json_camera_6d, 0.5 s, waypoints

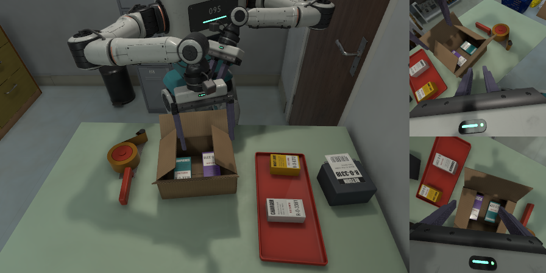R 8 10 734, 13 82 56, -98 20 -8, 128. L 14 -153 894, -35 91 21, -77 -41 49, 30. Base. Camera 736, -6 -70 -71
{"right": {"position": [0.008, 0.010, 0.734], "rotation": [0.176, 0.536, -0.826, -0.976, 0.204, -0.075], "gripper": 0.128}, "left": {"position": [0.014, -0.153, 0.894], "rotation": [-0.534, -0.015, -0.845, -0.768, -0.408, 0.493], "gripper": 0.030}, "base": [0.000, 0.000, 0.000]}

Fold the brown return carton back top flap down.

{"right": {"position": [-0.031, 0.060, 0.772], "rotation": [0.048, 0.549, -0.835, -0.996, 0.088, 0.000], "gripper": 0.128}, "left": {"position": [-0.015, -0.114, 0.925], "rotation": [-0.483, -0.022, -0.875, -0.802, -0.390, 0.452], "gripper": 0.030}, "base": [0.000, 0.000, 0.000]}
